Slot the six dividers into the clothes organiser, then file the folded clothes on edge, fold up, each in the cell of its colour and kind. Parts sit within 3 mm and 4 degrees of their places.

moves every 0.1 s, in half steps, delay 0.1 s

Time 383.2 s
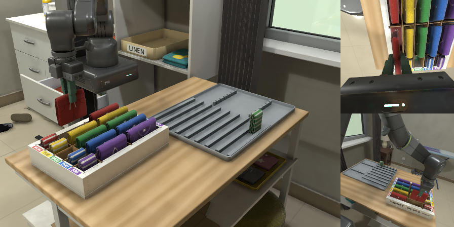C527 R425619493500600500579500438015e432505568

R501578503
R501582503
R499576502
R499556502
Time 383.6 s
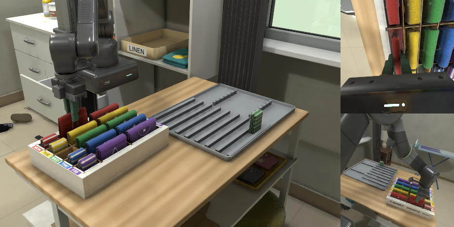C527 R425636493500600500579500438015e433512560

R498534504498500499519
R500514504
hold
hold
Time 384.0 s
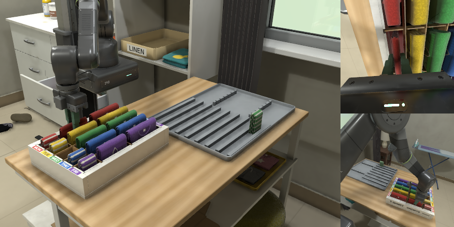C527 R425642493500600500579500438015e433516556

hold
hold
hold
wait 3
R499478502
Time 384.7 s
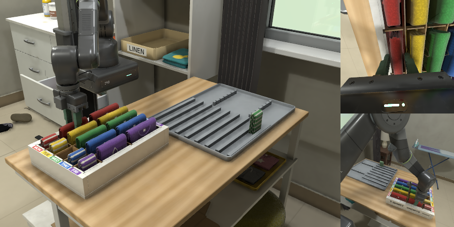C527 R425642493500600500579500438034e433516556

R506458502
R529442508
R557440514
R584454518502502501500
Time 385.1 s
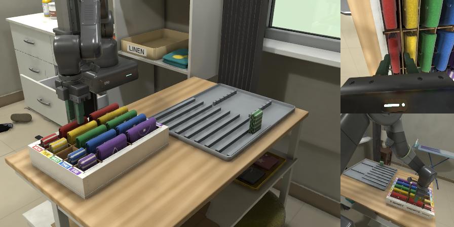C527 R429633494500600499579500438034e434512560

R600474521
R608488522
R607494524
R607496524
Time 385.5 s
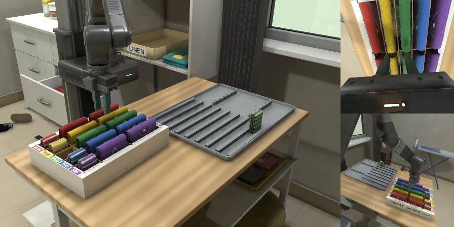C527 R451628498499600500578501438034e444508567

R608496522
R608498522498502499500
R605498523
R605498523
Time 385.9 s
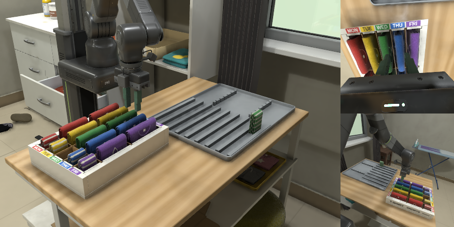C527 R474628503499600500578500437034e456509571

R608498522501502498500
R608500522
R606500522
R606498522
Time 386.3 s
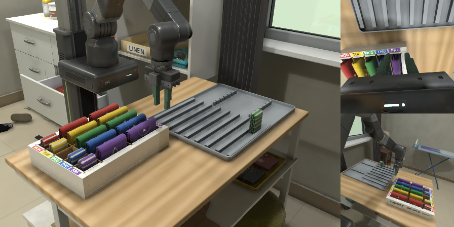C527 R498628508499600500577500436034e467511574

R607498524
R607498524
R606498522500502500500
R606498522
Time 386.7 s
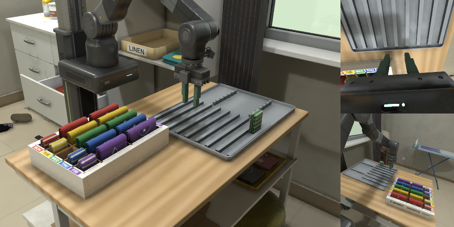C527 R522628513499600500577501436034e479517577

R606500522
R606498522
R606498522499502497500
R606498522
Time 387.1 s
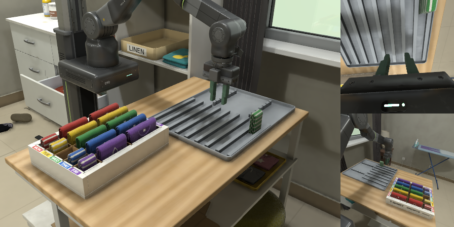C527 R545628517499600500576501435034e491525580

R606500522
R604502521
R598502520
R575504517
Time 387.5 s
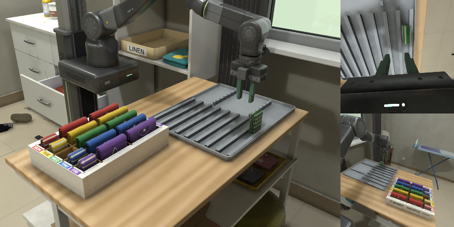C527 R569628522499600500576500435034e503538582

R549504512
R524502506
hold
hold
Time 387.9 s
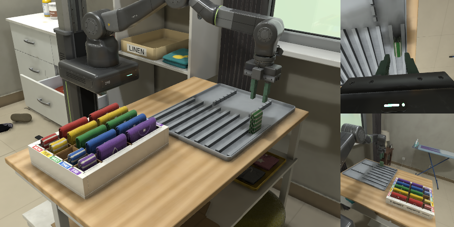C527 R579629524500600500576500435034e510549584

hold
hold
R496498498
hold
R496498498
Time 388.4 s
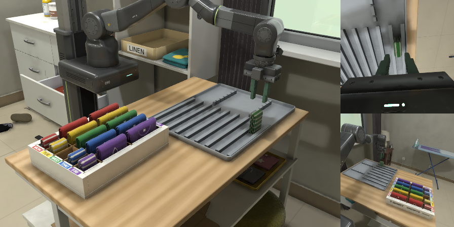C527 R578629524500600500576500435034e510549583

hold
hold
hold
R497516501
R500536500
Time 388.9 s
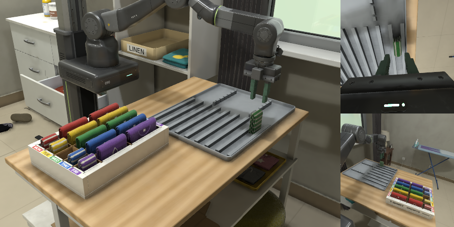C527 R578629524500600500576500435034e510550583

R500558500
R500564500
R497554501
R497532501
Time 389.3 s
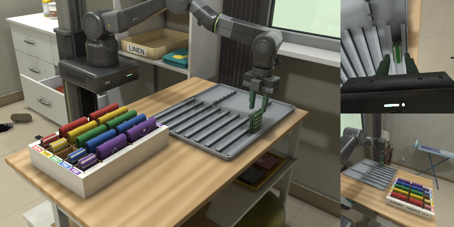C527 R578641524500600500576500435034e512555582

R497514501
hold
hold
R497498501500500500481
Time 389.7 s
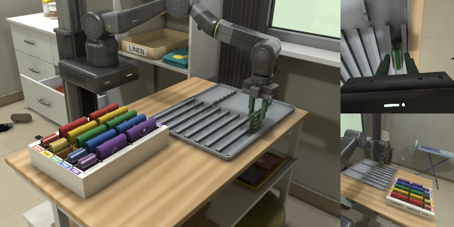C527 R578645524500600500576500435034e512557582

hold
hold
hold
hold
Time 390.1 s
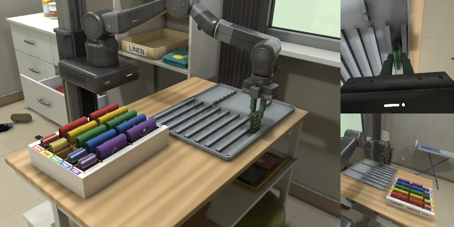C527 R578645524500600500576500435019e512557582

hold
R497478501
R497454501
R498424499
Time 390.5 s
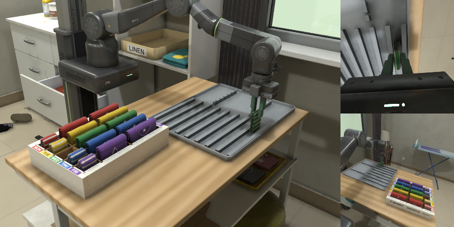C527 R578642524500600500576500435017e512556582

R496406500
R485396496
R468404488
R439430476
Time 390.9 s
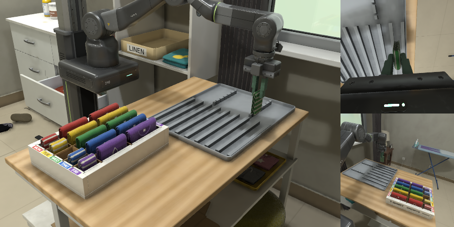C527 R576623523500600500576500435017e509547583

R412458467
R399476461
R397486460
R397494460
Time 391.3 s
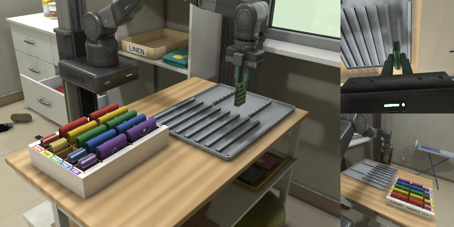C527 R558614515500600500576500435017e498532581

R397496460500498500500
R397498460
R397498460
R397498460
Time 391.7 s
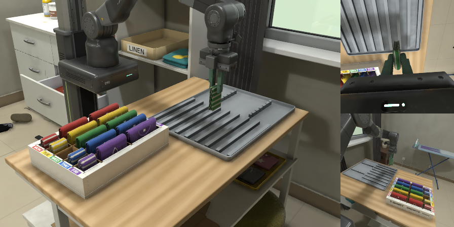C527 R536614506500600500576500435017e486523577

R399498461
R398498463499498502500
R397498460
R397498460
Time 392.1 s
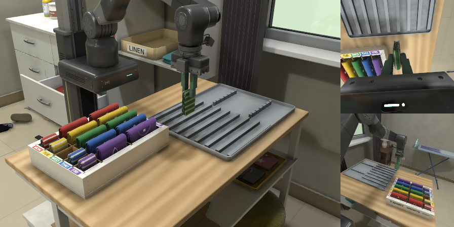C527 R513614497500600500577500436017e475518573

R399498461
R398498463500498500500
R398498463
R398498463
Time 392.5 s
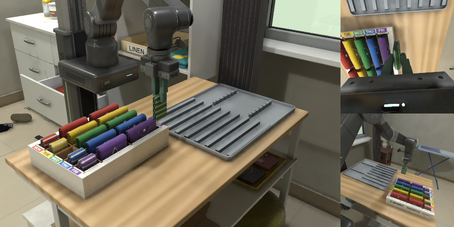C527 R491614487500600500578500437017e465515567

R399498461
R399498461
R399500461
R398498463499498502500
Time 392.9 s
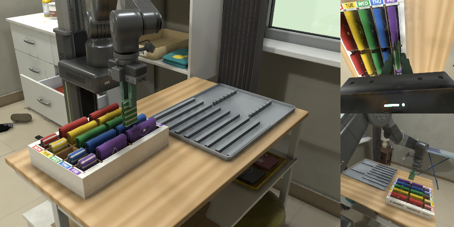C527 R469614478500600500578500437017e454516562

R398498463
R398498463
R399500461500500500500
R401504462
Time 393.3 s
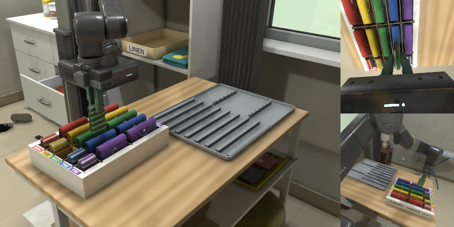C527 R447614469500600500578500438017e444519556

R406508466
R429512474
R454512485
R480506496
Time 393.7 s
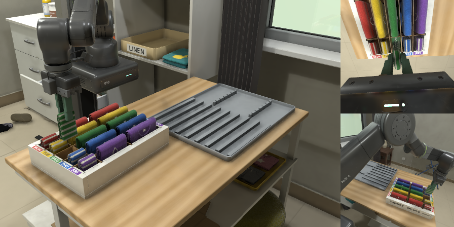C527 R429617462500600500578500438017e435524549

R494500499
hold
hold
R500498504
hold
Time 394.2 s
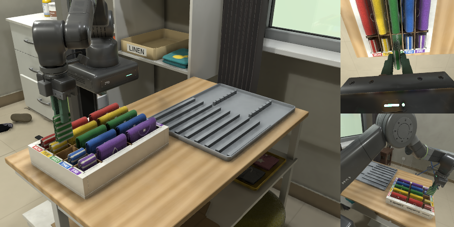C527 R427617461500600500578500438017e434526548

R501508503
R502526501
R504550502
R501570503
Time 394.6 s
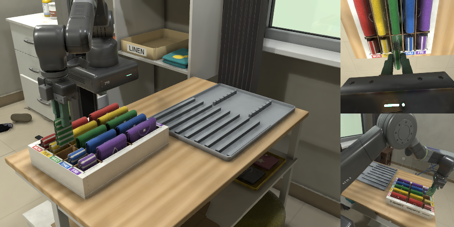C527 R428621461500600500578500438017e434527547

R500582504
R499582502
R499566502
R500544504
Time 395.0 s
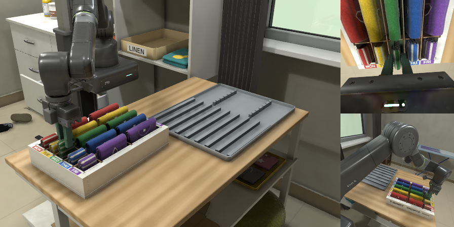C527 R428639461500600500578500438017e435534542

R500522504498498499517
hold
R499500502500500500500
hold
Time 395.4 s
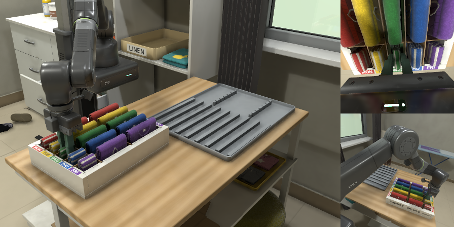C527 R428644461500600500579500438023e435537541

hold
hold
hold
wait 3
R502496505
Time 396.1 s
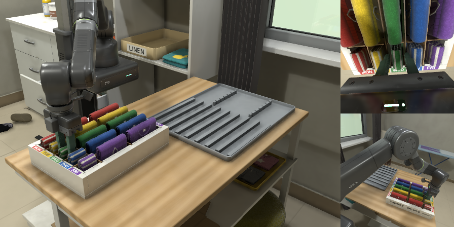C527 R428644461500600500579500438034e435537541

hold
hold
hold
R499482502
R499460502500500500540
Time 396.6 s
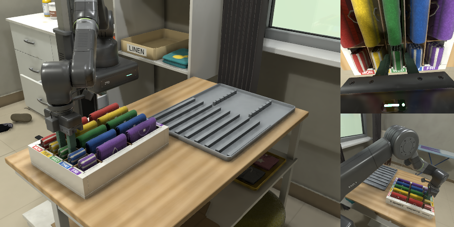C527 R428644461500600500579500438034e435537541

R501432503500500500540
R500412504500500500540
R499400508500500500540
R499398513500500500540
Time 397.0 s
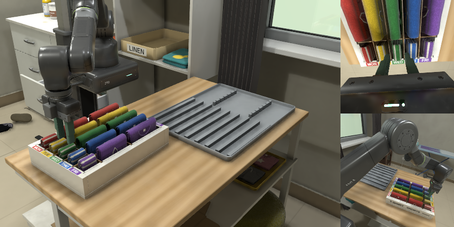C527 R428633461500600500579500438034e434530545

R498398521500500500540
R498402530500500500536
R497410547
R497424564
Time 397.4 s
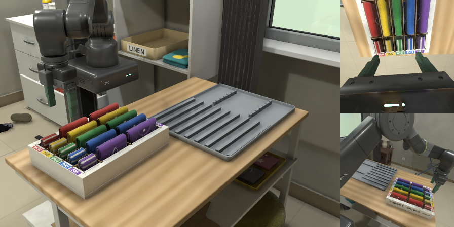C527 R428609465500600500579500438098e433519553

R493448582
R492474595
R492490599
R494496595
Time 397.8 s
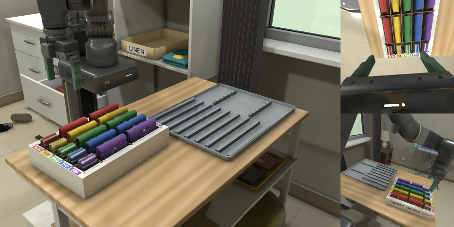C527 R426598482500600500579500438110e432504568

R494498576
R496498550
R498498525
hold
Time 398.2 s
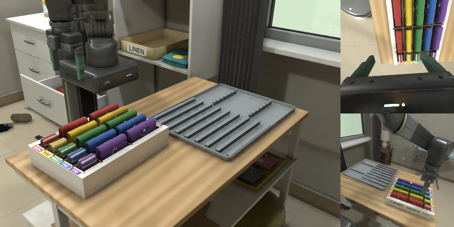C527 R425597498500600500579500438110e430496580

hold
hold
hold
hold
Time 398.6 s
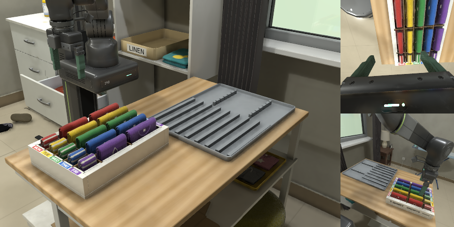C527 R425597499500600500579500438110e430496581

hold
hold
hold
hold
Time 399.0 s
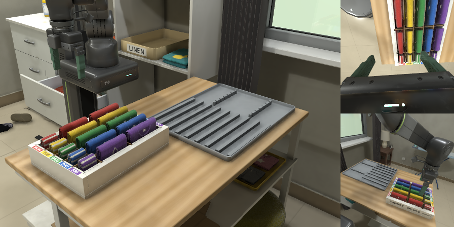C527 R425597499500600500579500438110e430496581

hold
hold
hold
hold
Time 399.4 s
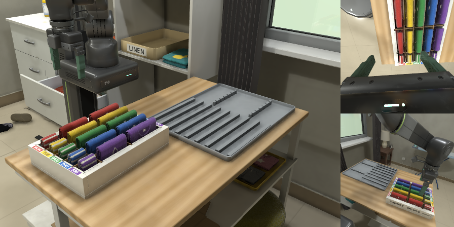C527 R425597499500600500579500438110e430496581

done
